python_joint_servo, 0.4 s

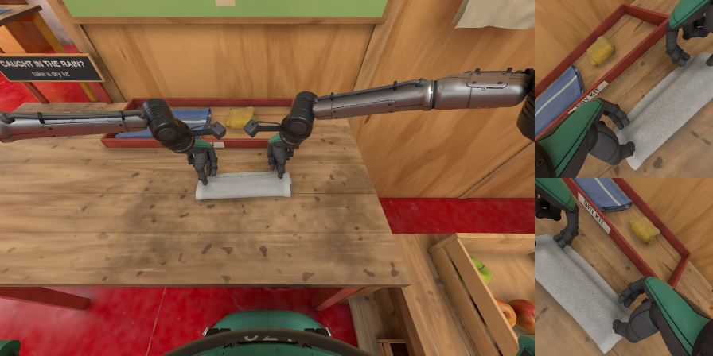R joints 104 26 -118 93 80 -49 58, 512 -29 867, -28 -2 -96, 92 28 -27, 30, tips 15 24 125, 24 70 125, 6 70 125, -10 40 66, -21 39 59. L joints 101 51 -114 105 73 -55 56, 489 168 866, -30 -3 -95, -95 11 29, 30, tips 15 -24 124, 24 -70 125, 6 -70 125, -10 -41 66, -21 -39 60. Torso joints 270. Base. Head 0 46. Camera 124 0 1317, 62 0 -78, 0 -100 0
right.servo_j([1.818, 0.448, -2.066, 1.616, 1.391, -0.861, 1.006])
right.gripper.move(0.030)
right.move_thumb(0.015, 0.024, 0.125)
right.move_index(0.024, 0.070, 0.125)
right.move_middle(0.006, 0.070, 0.125)
right.move_ring(-0.010, 0.040, 0.066)
right.move_little(-0.021, 0.039, 0.059)
left.servo_j([1.763, 0.890, -1.994, 1.838, 1.266, -0.954, 0.978])
left.gripper.move(0.030)
left.move_thumb(0.015, -0.024, 0.124)
left.move_index(0.024, -0.070, 0.125)
left.move_middle(0.006, -0.070, 0.125)
left.move_ring(-0.010, -0.041, 0.066)
left.move_little(-0.021, -0.039, 0.060)
torso.move(0.270)
base.move(0.000, 0.000, 0.000)
head.move(0.001, 0.800)

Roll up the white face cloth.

right.servo_j([1.889, 0.559, -2.127, 1.953, 0.838, -0.878, 1.488])
right.gripper.move(0.036)
right.move_thumb(0.015, 0.022, 0.124)
right.move_index(0.024, 0.073, 0.125)
right.move_middle(0.006, 0.073, 0.125)
right.move_little(-0.022, 0.039, 0.059)
left.servo_j([1.767, 1.042, -2.018, 2.150, 0.763, -0.973, 1.326])
left.gripper.move(0.036)
left.move_thumb(0.015, -0.022, 0.125)
left.move_index(0.024, -0.073, 0.125)
left.move_middle(0.006, -0.073, 0.125)
left.move_ring(-0.010, -0.040, 0.066)
